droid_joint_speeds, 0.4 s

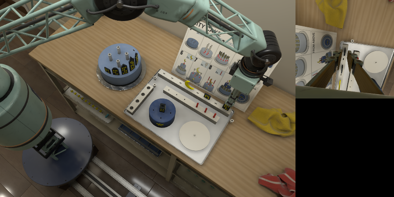R joints 55 62 63 0 56 35, 609 -824 129, 0 0 -100, -100 1 0, 21. Torso joints 220. Base. Camera 18 -824 1044, 37 30 -88, 58 -81 -3

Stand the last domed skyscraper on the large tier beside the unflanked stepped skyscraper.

[0.00, 0.05, 0.01, 0.00, -0.06, 0.02, 0.88, 0.000, 0.000, 0.000, 0.000]
